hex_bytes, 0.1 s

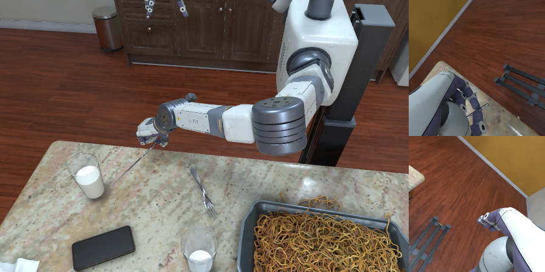R -122 464 991, 0 100 0, -99 0 14, 96, tips 15 -12 123, 21 106 124, 4 106 125, -13 107 122, -28 104 102. L -159 759 684, 0 100 0, 84 0 -54, 0, tips 18 -36 106, 20 -52 107, 6 -45 63, -10 -43 55, -22 -42 51. Camera 811, 0 73 69, 100 0 0

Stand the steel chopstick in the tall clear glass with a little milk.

8008008008008008000008008008008008008008008008008008008008008008008018007988108197C7FFF800800800800800800800800800800800800800800800
